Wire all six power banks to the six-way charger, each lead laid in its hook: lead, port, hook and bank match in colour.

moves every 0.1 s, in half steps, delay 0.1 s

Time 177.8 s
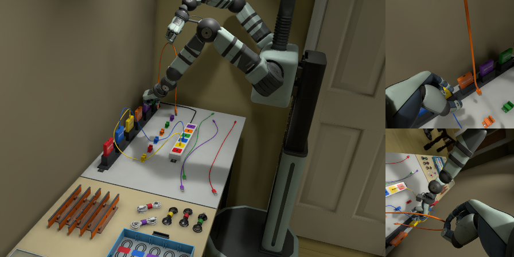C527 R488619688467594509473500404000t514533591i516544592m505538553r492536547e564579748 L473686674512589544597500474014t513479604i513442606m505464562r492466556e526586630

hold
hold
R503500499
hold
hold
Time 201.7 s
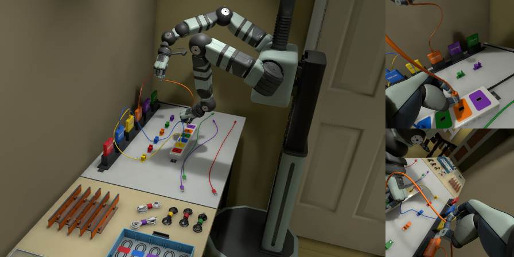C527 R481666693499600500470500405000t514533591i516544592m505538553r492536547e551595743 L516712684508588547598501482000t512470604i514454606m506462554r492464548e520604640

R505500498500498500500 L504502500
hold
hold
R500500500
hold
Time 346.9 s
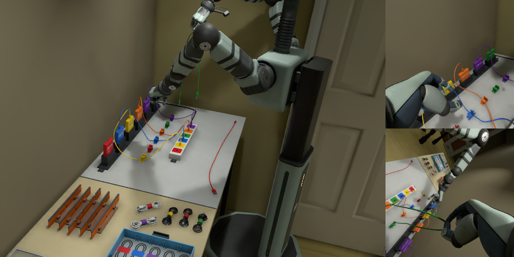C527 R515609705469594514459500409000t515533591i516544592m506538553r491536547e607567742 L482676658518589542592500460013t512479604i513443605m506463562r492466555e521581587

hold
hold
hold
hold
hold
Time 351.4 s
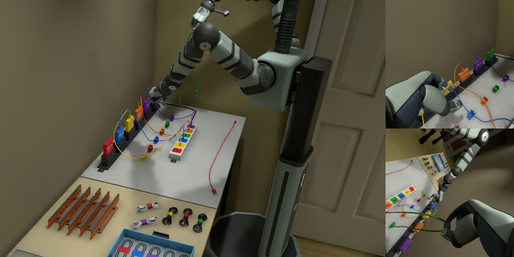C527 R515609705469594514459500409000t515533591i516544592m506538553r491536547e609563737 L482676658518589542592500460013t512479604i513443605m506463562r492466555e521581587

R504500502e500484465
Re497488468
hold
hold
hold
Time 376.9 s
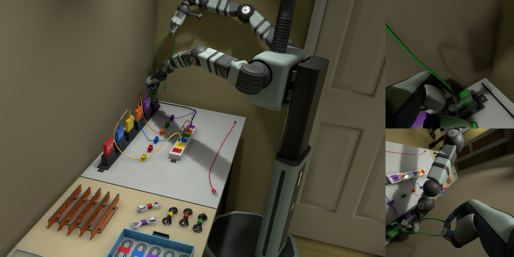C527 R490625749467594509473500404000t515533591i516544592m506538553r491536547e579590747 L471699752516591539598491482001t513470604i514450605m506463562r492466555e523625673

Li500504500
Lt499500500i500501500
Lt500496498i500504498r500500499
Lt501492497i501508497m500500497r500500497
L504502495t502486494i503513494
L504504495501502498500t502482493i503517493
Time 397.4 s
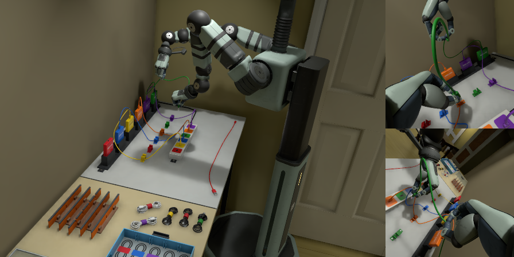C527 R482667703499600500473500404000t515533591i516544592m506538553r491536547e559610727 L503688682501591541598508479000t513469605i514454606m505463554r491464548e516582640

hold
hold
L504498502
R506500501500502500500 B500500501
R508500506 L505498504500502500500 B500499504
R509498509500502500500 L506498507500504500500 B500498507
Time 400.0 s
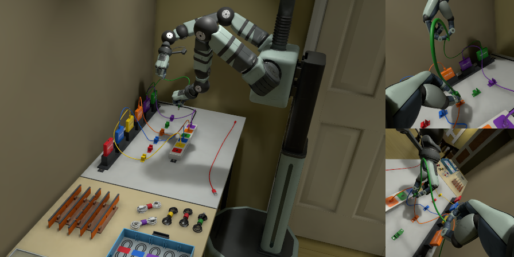C527 R482667703500600500473500404000t515533591i516544592m506538553r491536547e553594740 L504689683501591542598508480000t513469605i514454606m505463554r491464548e523585627

R505500504500502500500 B500499504
hold
hold
hold
R501504492 L510516487
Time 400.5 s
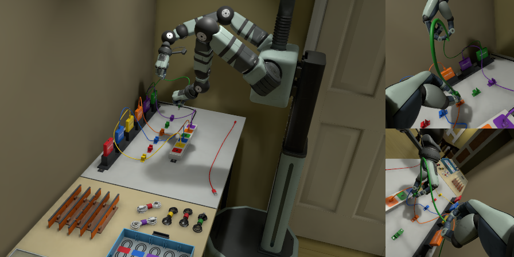C527 R482667703500600501473501404000t515533591i516544592m506538553r491536547e553593740 L504689682501591542597508479000t513469605i514454606m505463554r491464548e524585626

R500510485 L516534474
R497514481 L518542469
R496514479 L518542469
R497514481 L519540473
R498512484 L521536479t501490497i501509497
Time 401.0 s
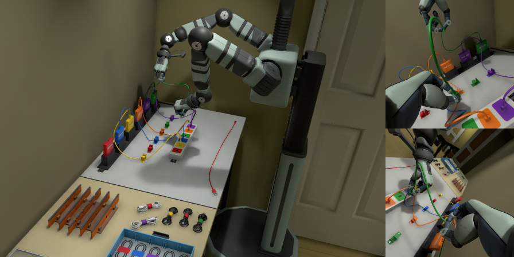C527 R481670699500600501473501404000t515533591i516544592m506538553r491536547e551595738 L507698676501591542597508479000t513469605i514454606m505463554r491464548e519593622

R499512482 L523532484
R499512482 L521532487
R498512484 L515532491t500490497i501510497
R497514483 L509530495
R497512483 L507528499
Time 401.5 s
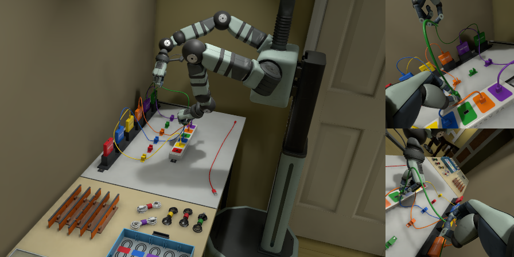C527 R480674694500600501473501404000t515533591i516544592m506538553r491536547e549598735 L512708672501591542598508479000t512469605i514454606m505463554r491464548e514605619

R499510487 L507526499t501489497i501511496
R501506492 L507516499
R502502495 L504506500
hold
hold
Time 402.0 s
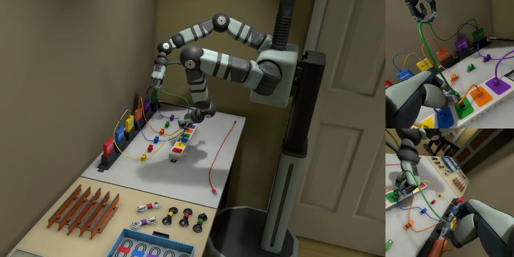C527 R479677691500600501473501404000t515533591i516544592m506538553r491536547e547601733 L512712672501591542597508479000t512469605i513454606m505463554r491464548e512611620

hold
L509510500497494492500
L512518499494488484500
L507514499494490489500
L503510499
L503510499
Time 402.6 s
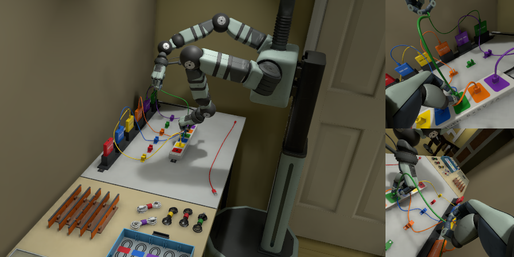C527 R479677691500600501473501404000t515533591i516544592m506538553r491536547e547601733 L514715672506592539599500485000t512469605i513454606m505463554r491464547e512611621

L503510499
hold
hold
L502502501
hold
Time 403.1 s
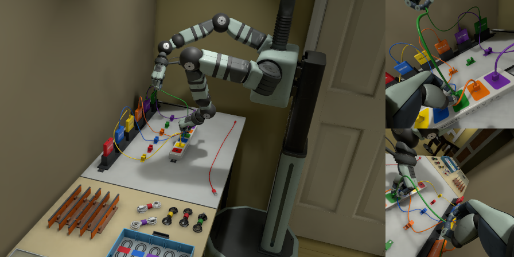C527 R479677692500600501473501404000t515533591i516544592m506538553r491536547e547601733 L514717671506592539599500485000t512469605i513454606m505463554r491464547e512613622

hold
hold
L503502499t502486495i503514495r500500501
L503504499t503478491i504522490m500500501r500500502
L502506501t504469485i506530484m501500500r500500501
L502508501500502500500t504470485i504531483m500500499
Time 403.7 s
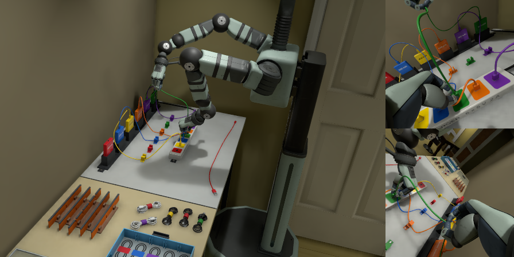C527 R479677692500600501473501404000t515533591i516544592m506538553r491536547e547601733 L514717671506592539599500485000t512468605i515454606m505463554r491464547e512613622

L504510502500506500500r500499499
R502500501 L504514502501508498500
L504516502501508498500
L503518499500506500500
L504520500500506500500
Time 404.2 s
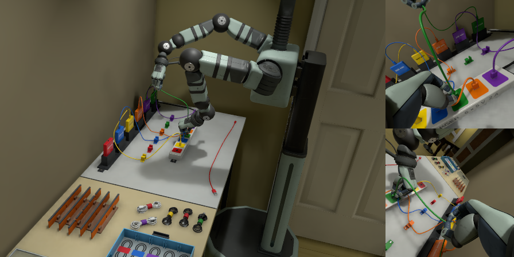C527 R479677691500600501473501404000t515533591i516544592m506538553r491536547e547601733 L514719672507592539598500481000t512468605i514455606m505463553r491464546e512614622

L504522500498506499500
L504518500499506497500
L504516500
L504510500498496499500
L504504500498488499500
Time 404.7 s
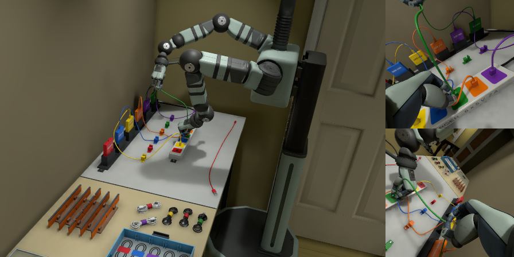C527 R479677691500600501473501404000t515533591i516544592m506538553r491536547e547601733 L514720671508592539598500478000t512468605i514455606m505463553r491464546e511615622

L502502501500490500500
L502502501500494500500
hold
hold
hold
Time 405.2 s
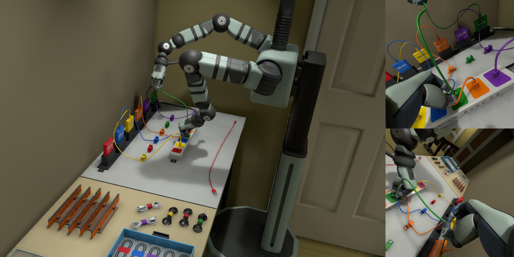C527 R479677692500600501473501404000t515533591i516544592m506538553r491536547e547601733 L514720671506592539599500486000t512468605i514455606m505463553r491464547e511616623

L503500499t504473487i505527486r500500501
Lt503487494i502512494m500501503r500501504
L503500499t501505499i499493500m500502506r500503506
L503498497t501511499i498488499m500501507r500501506
L502492495t501512500i498487499m500500505r500501506
L500486491t500511500m500499503r500500506
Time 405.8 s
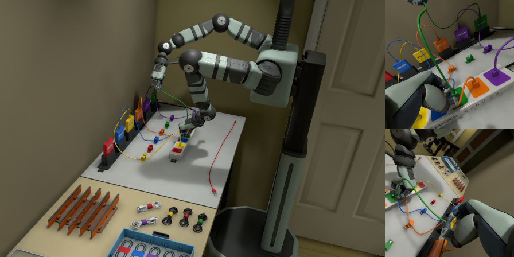C527 R479677692500600501473500404000t515533591i516544592m506538553r491536547e547601733 L514719671506592539599500486005t513474604i513447605m505464560r491466552e511615622

L498476486t500508500i500497500r500500505
L497466481500504500500m500500501r500499504
L497460483498512504500t499503500m500500501
L497458488496520509500t499501500i500501500r500499500
L496458494494528513500t498500500r500500498
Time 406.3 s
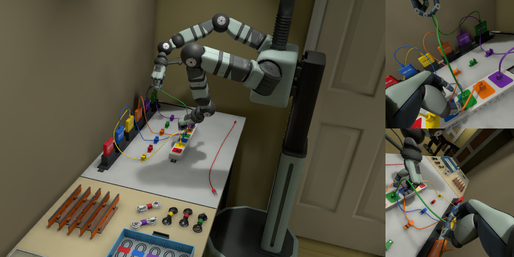C527 R479677692500600501473501404000t515533591i516544592m506538553r491536547e547601733 L513711667506593537598502480017t514483604i513442605m505464562r492466559e513608618

L496458500493532515500r500501497
L495458502492534514500t499498500r500501498
L493458501492534514500
L496456500492534514500t500497500
L496456500493532515500
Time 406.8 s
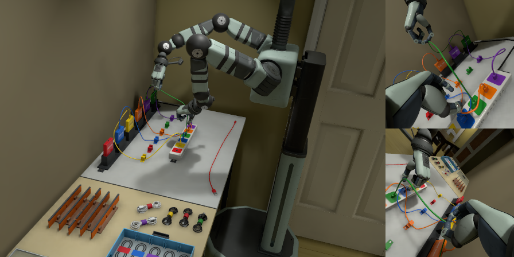C527 R479677692500600501473501404000t515533591i516544592m506538553r491536547e547601733 L511700666503596529586512451016t512481604i513442605m505464562r492467556e517597611

L496458500493532516500
L496458500491534516500
L496458500492534514500
L495460502492532514500
L493462506492532514500
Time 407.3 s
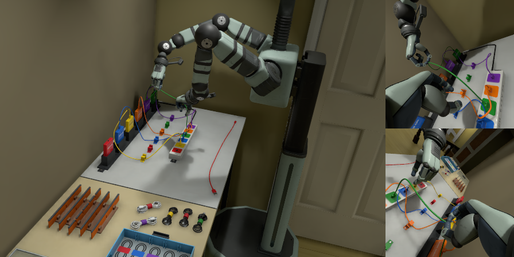C527 R479677691500600501473501404000t515533591i516544592m506538553r491536547e547601733 L509688666497598521564518426014t512479604i513442605m505464562r492467556e524586605

L491464509492534514500
L490466513492534514500
L488468517492532514500
L486472522491532516500
L484474526491534516500
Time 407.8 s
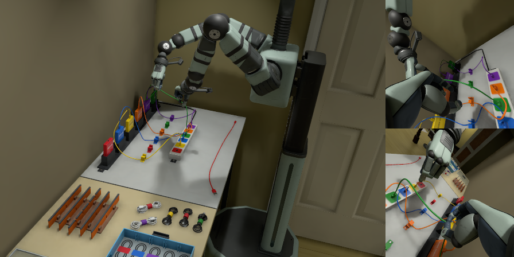C527 R479677691500600501473501404000t515533591i516544592m506538553r491536547e547601733 L505679669490598515536517408014t512479604i513442605m505464562r492467556e530577606

L482476531493534515500
L480480535493532515500
L479484537492532514500
L481486538492534514500
L483492534492534514500
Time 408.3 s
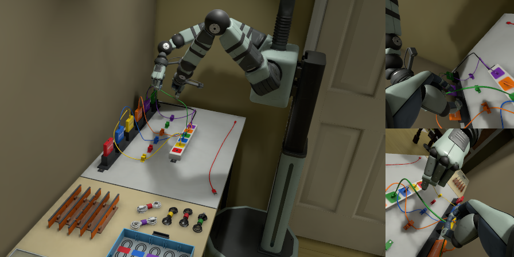C527 R479677691500600501473501404000t515533591i516544592m506538553r491536547e547601733 L499674678480597511503512401014t512479604i513442605m505464562r492467556e532574613

L482500529493532516500
L484514526493532516500
L487524520492532514500
L492524512493526510500
L498520505497518507500
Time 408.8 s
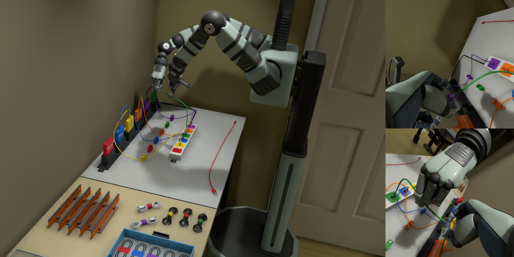C527 R479677692500600501473501404000t515533591i516544592m506538553r491536547e547601733 L494677685471595511471503404014t512479604i513442605m505464562r492467556e529578622

L502512501498512505500
L503504499
L503500499
hold
hold
L503498503i500501500
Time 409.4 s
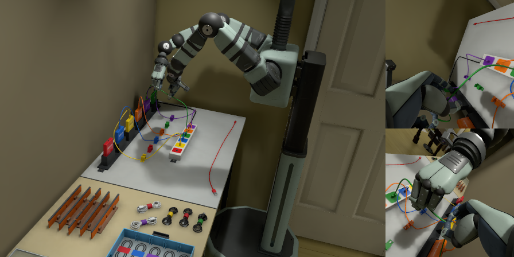C527 R479677692500600501473501404000t515533591i516544592m506538553r491536547e547601733 L494679685468594512464500407014t512479604i513442605m505464562r492467556e527580625

L504496506t500497500i500504500
hold
Lt500497500i500505500
Lt500497500i500505500
Lt500497500i500505500
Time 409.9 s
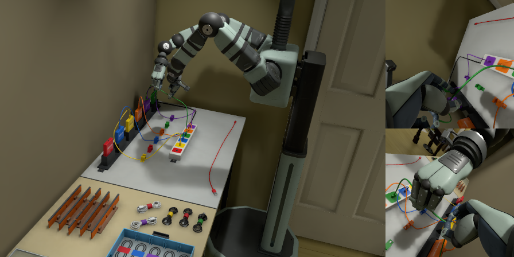C527 R479677692500600501473501404000t515533591i516544592m506538553r491536547e547601733 L494679686469594512464500407009t513477604i513446605m505464562r492467556e527580625

Lt500497500i500505500
Lt500497500i501505500
Lt500497500i501505500
Lt500497501i501505500
Lt500497500i501505499
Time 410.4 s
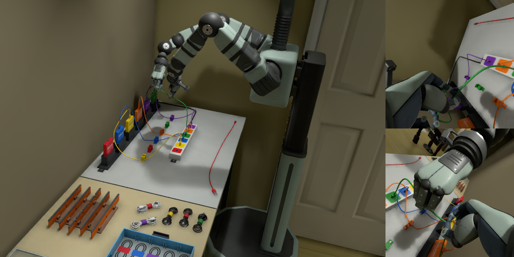C527 R479677692500600501473501404000t515533591i516544592m506538553r491536547e547601733 L494679686469594512464500407001t513472604i514453606m505463562r492467556e527580625

Lt500496500i501506499
Lt500495500
hold
Lt499494500i500505499
Lt499493499
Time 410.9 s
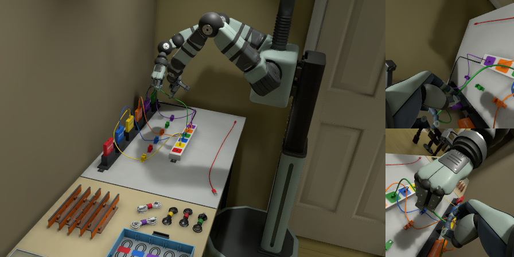C527 R479677692500600501473501404000t515533591i516544592m506538553r491536547e547601733 L494679686469594512464500407000t513469605i514456606m505463562r492467556e527580625

Li500503499
R505502504 L505500504t500493498i501508498m500500499r500500499
R512516523 L515506526499496502500t501488496i502512496m500500498r500500498
R519532541 L524516550499492502500t501485494i503516494m500500497r500500497
R523540552 L528522561500490500500m500500497
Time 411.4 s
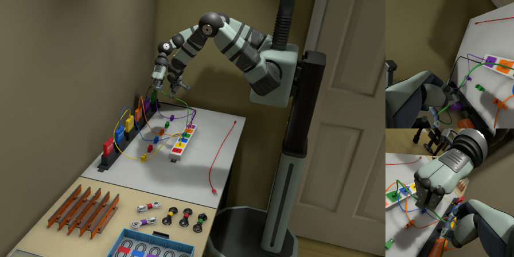C527 R479678693500600501473501404000t515533591i516544592m506538553r491536547e548601734 L495680688468594512465500406000t513467605i514455606m505463562r492466555e528580627

R521542551497500501500 L527524558500492500500m500500497r500500498
R519546541 L523530546500492500500m500500497r500500498
R515550531500500500500 L520538533500494500500r500500498
R511556520 L514546522502496501500m500500497r500500498
R506560511 L508554512r500500498
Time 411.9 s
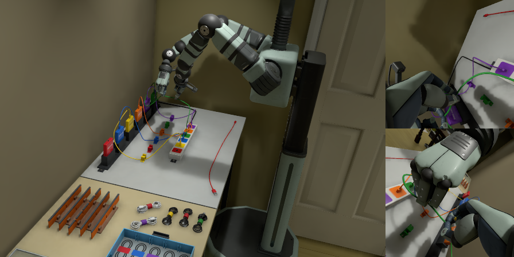C527 R484691706500600500473500404000t515533591i516544592m506538553r491536547e548606741 L501688702468594509473500404000t513468605i514456606m505463557r492466551e527585639

R505564504 L505562504m500500498r500500498
R502566501 L504566502m500500498r500499498
R501568498 L503566499m500499498
R501566498 L503566497r500499499
R503562499 L503562497r500499499
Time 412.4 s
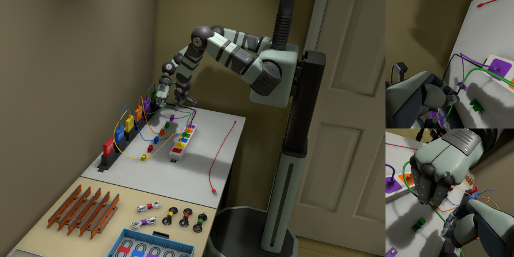C527 R485709707500600500473500404000t515533591i516544592m506538553r491536547e545619741 L502705704467594509473500404000t513468605i514456606m505463554r492466548e521599645

R503554499 L503556497
R503536499 L505536498r500499499
R503516499 L504516500r500499499
hold
hold
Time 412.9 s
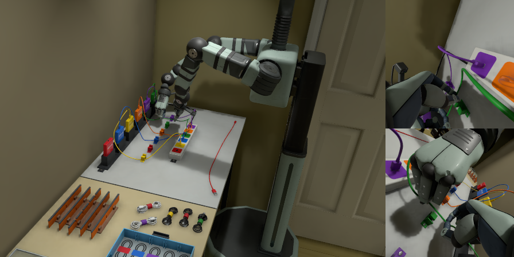C527 R485722707500600500473500404000t515533591i516544592m506538553r491536547e544630739 L502718704467594510473501404000t513468605i514456606m505462553r492464547e519610647

hold
R503512503 L505512502
R503524508 L508524506
R503526508 L507526503
R502522505 L506522501498500499500
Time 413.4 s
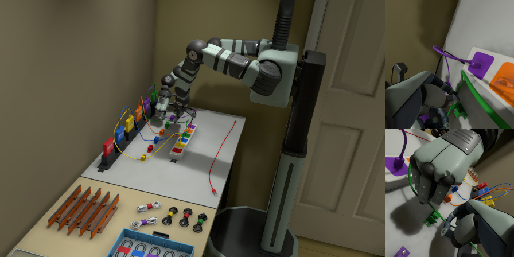C527 R485725708500600500473500404000t515533591i516544591m506538553r491536547e545633739 L502721705467594510473501404000t513468605i514456606m505462553r492464547e518613648

R501520503 L507520499
R501518498 L506518496
R500512496 L505514494500500500500
R497506492 L503508488
R495500487 L502502486
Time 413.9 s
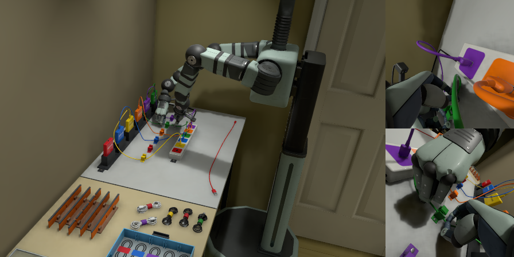C527 R485731708500600500473500404000t515533591i516544591m506538553r491536547e545639738 L502726705467594509474500404000t513468605i514456606m505462553r492464547e518618648

R496498485 L503500484
R498496490
L504498495
hold
hold
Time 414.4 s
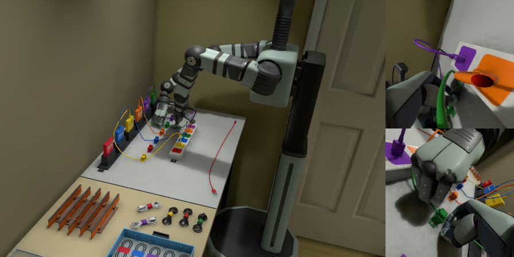C527 R485731706500600500473500404000t515533591i516544591m506538553r491536547e545641736 L501727702467594509474500404000t513468605i514456606m505462553r492464547e517618647

R501496503 L506498501t501485495i502514495
R500496504t500500499i500501499m500499502r500499502 L507498503t501494497i501505498m500500502r500501502
R502496505t499488501i498514501m500500505r500499504 Lt500509500i499488501m500501506r500501504
R502496505t497479500i497523500m500499508r500500506 L507498503t500520499i499475500m500500507r500502507
R505498504t497481501i497521500m500499507r500500506 L502496505t500522500i499476499m500500505r500501507
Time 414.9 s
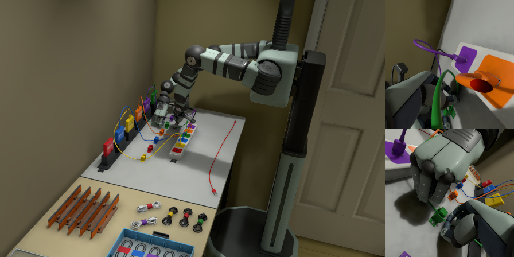C527 R484731707500600500473500404000t515531591i516547591m506537555r492535549e545640737 L502727703467594509473500404000t513469605i514454606m505463555r492465549e517618647

R505498504t499488500r500499504 L502498505i500485499m500499503
R505498504t500495499r500499503 L503498503t500506499m500501503r500500502
R505498504 L503498503t500502500i500499500
R505498504 L502498505
R505498504t500499500
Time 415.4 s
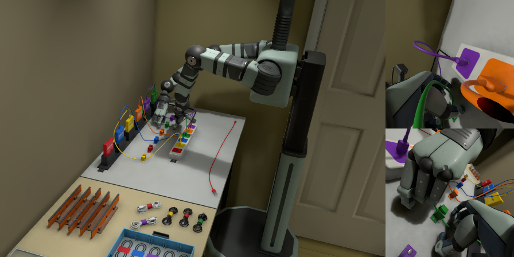C527 R485731708500600500473500404028t513511591i513568591m506536562r492534555e545641738 L503727704467594509474500404029t513489604i513431605m505464562r492466555e518618648

R505494504 L503498503
R505488504 L503494503e499500497
R506480505 L504482506e499494497
R506470505 L504470506
R503450503 L505454504
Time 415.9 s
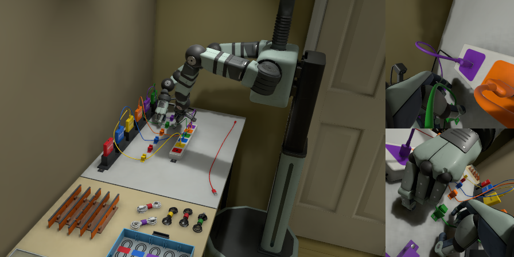C527 R485729710500600500473500404029t513511591i513568591m506536562r492534555e545638739 L503725706467594509474500404030t512490605i513431605m505464563r492466555e518617648

R501434503 L506440501
R499422502 L505428498
R500418500 L506422496
R504416502 L505420494
R510416502e514436517 L505418489
